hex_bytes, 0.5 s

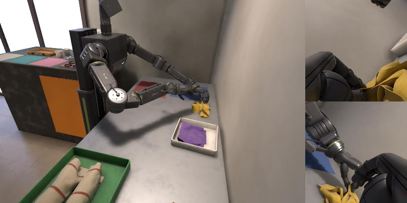R 223 476 963, 42 86 27, 72 -50 47, 39, tips 13 14 104, 18 65 105, 3 66 105, -11 66 102, -23 68 92. L 360 533 994, 30 71 -63, -31 70 64, 0, tips 13 -30 106, 18 -41 105, 5 -42 107, -11 -38 102, -23 -40 91. Base. Camera 1383, 1 48 88, 100 -3 0

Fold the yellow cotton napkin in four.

80080080080080080083E80080080080080080080080080080080080080080080077F78A6F47727A379AFFF800800800800800800800800800800800800800800800800800800
